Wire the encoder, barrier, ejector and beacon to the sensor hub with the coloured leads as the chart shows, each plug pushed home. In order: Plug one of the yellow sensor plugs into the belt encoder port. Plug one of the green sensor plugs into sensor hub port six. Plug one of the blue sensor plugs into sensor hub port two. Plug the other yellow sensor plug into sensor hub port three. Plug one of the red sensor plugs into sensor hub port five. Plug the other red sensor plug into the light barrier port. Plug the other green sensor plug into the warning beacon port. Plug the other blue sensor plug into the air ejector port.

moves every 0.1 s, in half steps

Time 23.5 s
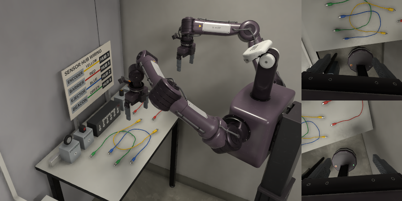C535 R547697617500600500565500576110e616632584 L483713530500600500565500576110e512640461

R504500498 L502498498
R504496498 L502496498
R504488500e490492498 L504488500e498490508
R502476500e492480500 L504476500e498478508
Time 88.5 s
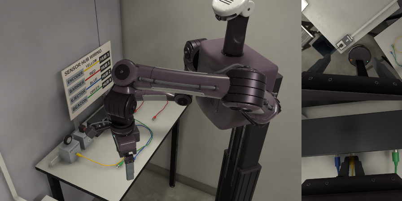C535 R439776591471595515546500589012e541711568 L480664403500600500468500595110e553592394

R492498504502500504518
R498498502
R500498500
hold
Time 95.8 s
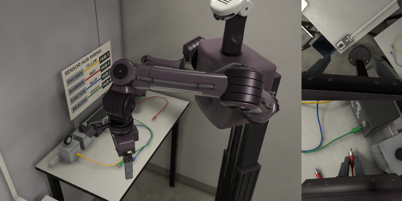C535 R471770626475594478432499574013e552689604 L479664404500600500467500595110e553592394

R491474474498538500500e532502497
R489478472500536500500
R487482470500536502500
R487486468500536500500
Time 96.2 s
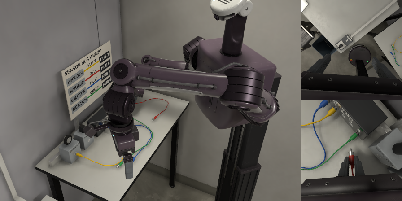C535 R468764620469594486459500591013e558692601 L479663404500600500467500595110e553592394

R487490468500536500500
R487496468500536500500
R487500468500536502500
R485500469500536502500
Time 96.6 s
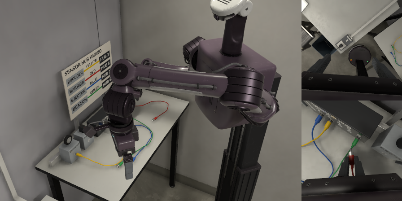C535 R465763614467594494482500598013e561697595 L479664404500600500467500595110e553592394

R485502469500536500500
R485504469500536500500
R485508471500536500500
R481510473500536500500
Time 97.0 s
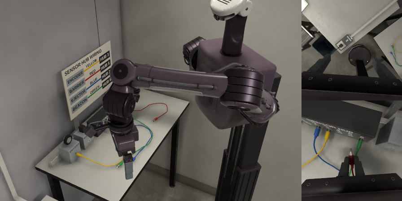C535 R462765608466594503510500600013e560702589 L479664404500600500467500595110e553592394

R481514477500536500500
R483518483500534502500
R486520491500532502500
R486524499500524500500
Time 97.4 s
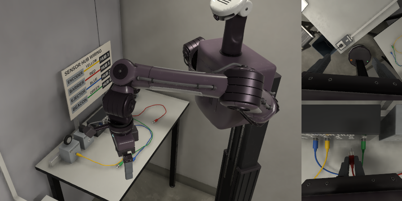C535 R457769603468594513539500592013e558705584 L479664404500600500467500595110e553592394

R484528503502516500500
R486528505
R490524506
R494512504
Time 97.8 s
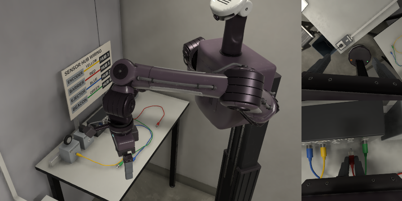C535 R453776604470594516545499589012e554705584 L479664404500600500467500595110e554592394

R500502500
hold
hold
R496496502
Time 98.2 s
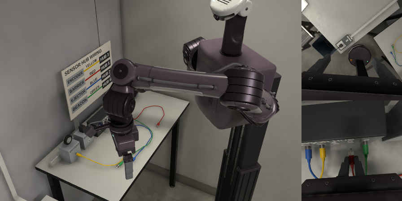C535 R453776605470594516545500589013e554705585 L479664404500600500467500595110e554592394

R490498504
R488498506
R490498506
R490498504
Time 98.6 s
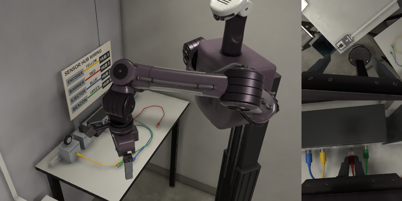C535 R450776606470594516545500589013e551705585 L479664404500600500467500595110e553592394

R492498504
R490496504
R488496504
R484498507
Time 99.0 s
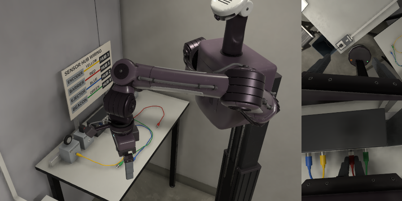C535 R449776607470594516545499589013e549705585 L479663404500600500467500595110e553592394

R482498509
R480498509
R484498507
R484498507
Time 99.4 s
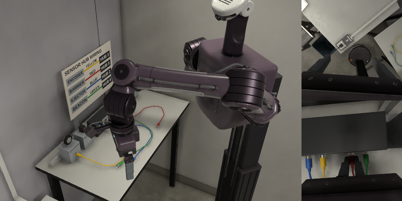C535 R448776607471594516545499589013e546704585 L480664404500600500468500595110e553592394

hold
hold
hold
R492498502500500504517
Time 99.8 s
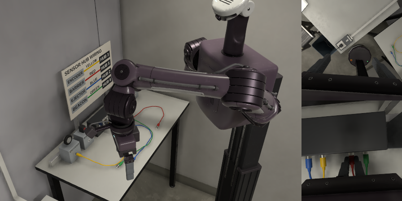C535 R448776607472595516545499589013e546704585 L480664403500600500468500595110e553592394

R498498500
R500498498
R500498498500500504500
hold
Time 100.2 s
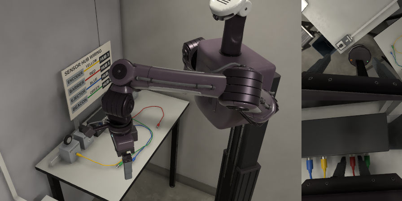C535 R447776607470594516545499589030e547704585 L479664404500600500467500595110e553592394

hold
R506496500
hold
hold
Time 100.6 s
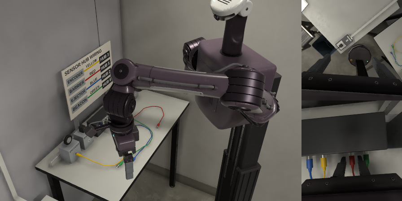C535 R447776607470594516546500589030e548704585 L479663404500600500467500595110e554592394

hold
hold
R510476496500498500500
R518454491500496500500
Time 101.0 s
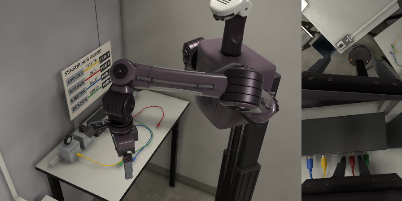C535 R447776607470594516545500589030e549705585 L479664404500600500467500595110e554592394

R526454491500484500500
R534466491500472500500
R542474492500466500500
R546480492500464500500
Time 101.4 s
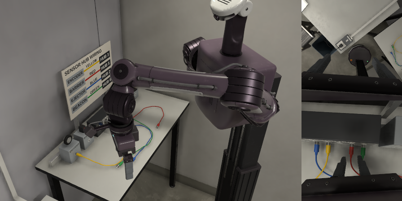C535 R455766605467594510528500596030e555704585 L479664404500600500467500595110e554592394

R546486492498462500500
R548490492498462500500
R550494492500464500500
R550496492500464500500
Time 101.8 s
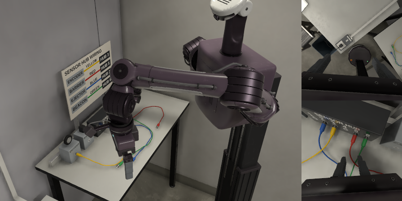C535 R465764604466594500500500600030e563701588 L479664404500600500467500595110e553592394

R550496492500464500500
R550498492500464500500
R550500492500464500500
R550500494500464500500
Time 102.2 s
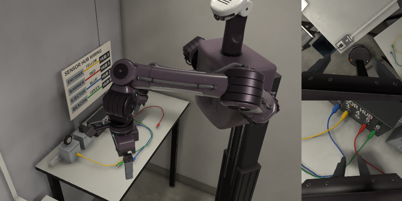C535 R475764602467594491472500596030e571697591 L479664404500600500467500595110e553592394

R552500494500464500500
R552500494500464500500e525468525
R552502492500464500500e525460533
R550504492500464500500e521464525
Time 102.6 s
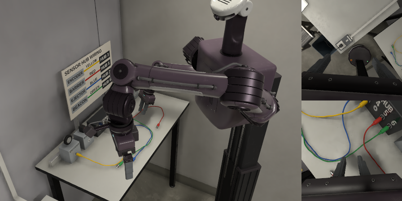C535 R485765601470594483450500587030e578691596 L479664404500600500467500595110e553592394

R550506492498464500500
R550506492500464500500
R550508492500464500500
R550510492500464500500
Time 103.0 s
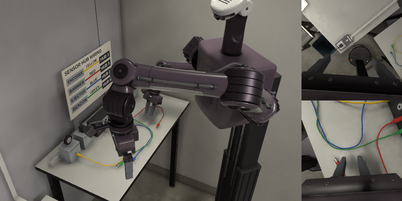C535 R497767599477594475426500567030e582685598 L479664404500600500467500595110e553592394

R548512494500464500500
R546512494500464500500
R542512494500468500500
R536512495500474500500
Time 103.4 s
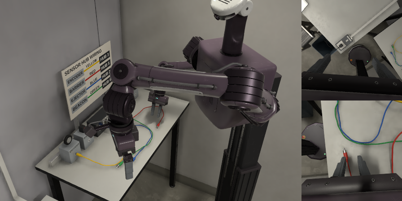C535 R506769598484594469411500545030e584681600 L479664404500600500467500595110e553592394

R528508495500480500500
R520504495500486500500
R512502498500492500500
hold
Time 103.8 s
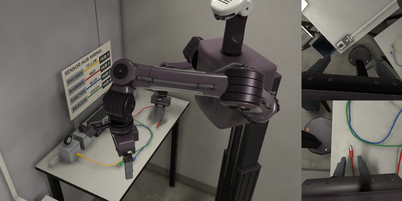C535 R510771598488594468406500534030e585680601 L479664404500600500467500595110e553592394

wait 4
R502500500
hold
R502498500
hold
hold
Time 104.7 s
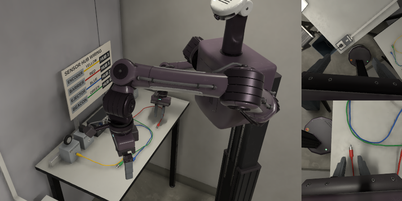C535 R510771598488594468406500534030e585680601 L479664404500600500467500595110e553592394

R500514488
R499528478
R499536480500498500500
R500538488
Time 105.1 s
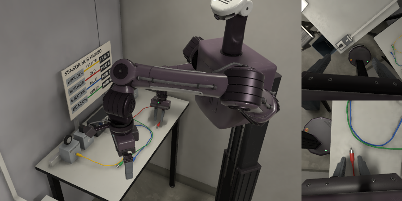C535 R510777595489594467406500534030e583682600 L479664404500600500467500595110e553592394

R500534496
R502528500
R504520500
R502514498
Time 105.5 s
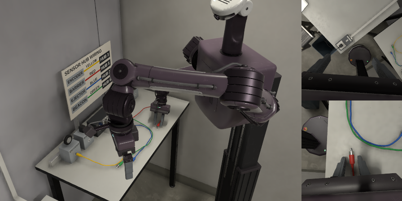C535 R510783594489594467406500533030e581685599 L479664404500600500467500595110e553592394

hold
hold
R502498500500500500470
hold
hold
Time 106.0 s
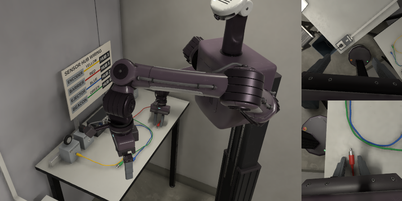C535 R509784594489594467406500534030e581685599 L479664404500600500467500595110e553592394

hold
hold
hold
hold
hold
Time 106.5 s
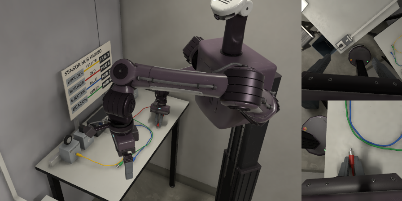C535 R509784594489594467406500534013e581685599 L479664404500600500467500595110e553592394

R498478496
R494454492500504500500e512496498
R490436490500516500500
R485424487500528500500
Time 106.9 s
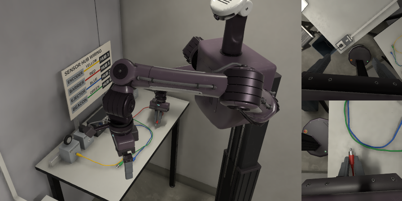C535 R508776593487594468408500539013e584684598 L479664404500600500467500595110e553592394

R481418483500534500500
R475418479500536500500
R465424475500536500500e504490506
R453432468500536500500e489488518
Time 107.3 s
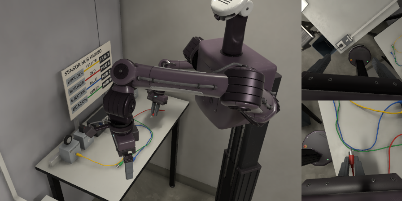C535 R502758589479594474421500562012e588682597 L479664404500600500467500595110e553592394

R442446460498536500500e475502517
R436460454498536500500e461504523
R432474453500536500500e447502532
R430486451500536502500e437514522
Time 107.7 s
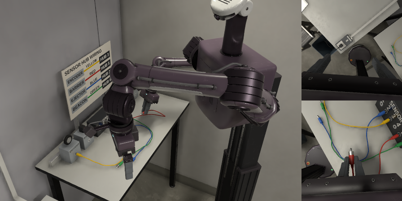C535 R488749580473594480441500581012e580682603 L479664404500600500467500595110e553592394

R430492449500536502500e428528509
R428494449500538500500e417518515
R428498449500538500500e405506522
R428500451500536500500e402514508
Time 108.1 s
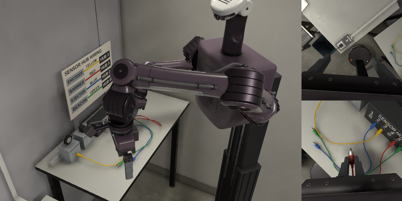C535 R473749570469594488463500593012e562685606 L479663404500600500467500595110e553591394

R430502451498536502500e405528486
R430506451498536502500e407534469
R432512451500536500500e410542453
R432516451500536500500
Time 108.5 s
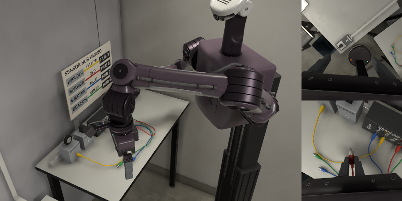C535 R457750559466594496490500599012e542693600 L479664404500600500467500595110e553592394

R434526450500536500500
R436532452500536502500e443540426
R438542458500536502500e453532432
R443550466500536502500e454516446
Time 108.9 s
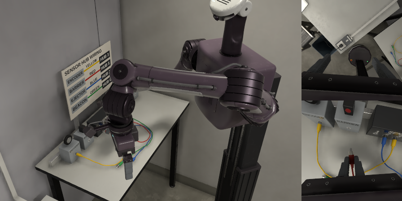C535 R440759548467594507521500598012e529701585 L479664404500600500467500595110e554592394

R445552480500534502500e452502460
R450552492500530502500e453496468
R458548504498524502500e459492476
R466542511498516502500
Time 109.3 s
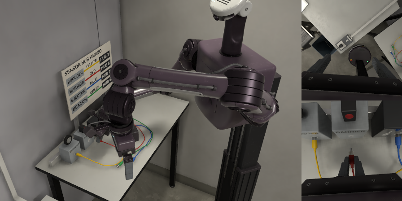C535 R428770545469594515543500590012e519701578 L479664404500600500467500595110e554591394

R477534515
R484524513
R492510508
R500502502
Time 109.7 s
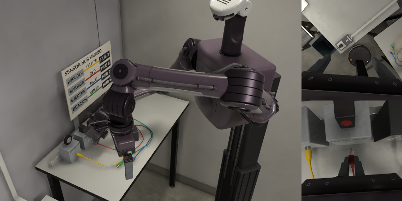C535 R424776548469594516546500589012e516699577 L479664404500600500467500595110e554591394

hold
hold
R496498502
R490498506
R490498506
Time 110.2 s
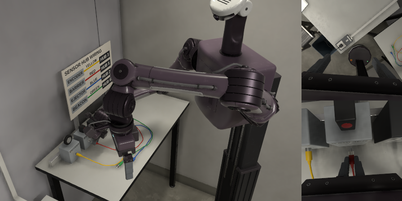C535 R422776548469594515545500589012e515699576 L479664404500600500467500595110e554591394

R492498504
R494498504
R492496504
R490496506
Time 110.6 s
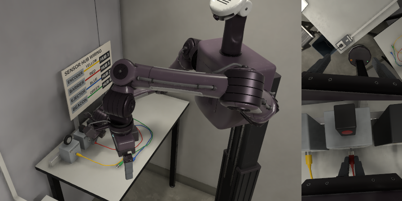C535 R420776549470594515545500589012e514698576 L479664404500600500467500595110e554591394

R488496506
R486496509
R482498509
R480498511
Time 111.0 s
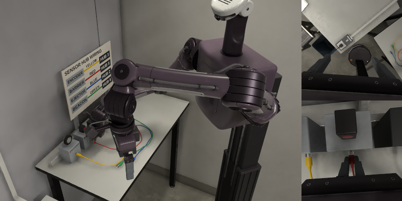C535 R419776550470594515545500589012e512698574 L480663404500600500467500595110e554591394

R482498509
hold
hold
hold
